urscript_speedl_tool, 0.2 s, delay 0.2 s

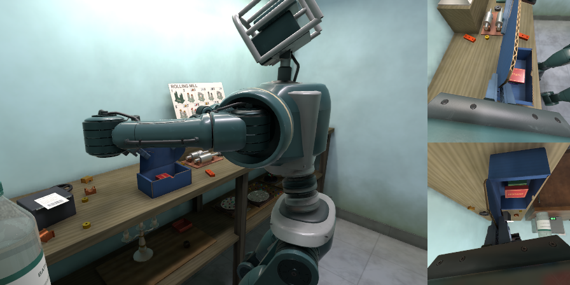R -176 294 989, -64 63 -44, 68 20 -70, 2. L -270 305 899, 41 70 59, 67 21 -71, 8. Base. Camera 449, 0 27 96, 100 0 0

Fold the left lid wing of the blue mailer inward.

speedl(in_tool([0.000, 0.005, -0.001, 0.04, 0.01, 0.01]), a=5) # right
rq_move(208) # right
speedl(in_tool([0.000, 0.000, 0.000, 0.00, 0.00, 0.00]), a=5) # left
rq_move(255) # left
set_base([0.000, 0.000, 0.00])
